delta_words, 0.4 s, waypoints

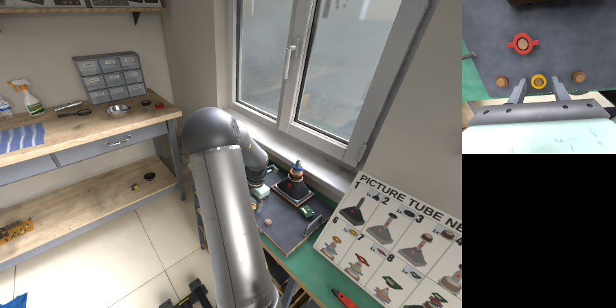R 86 642 566, 0 100 0, 60 0 -80, 52. Camera 681, 0 57 82, 100 0 0

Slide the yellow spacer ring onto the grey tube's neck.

R away 1 tipaway 0 close 34
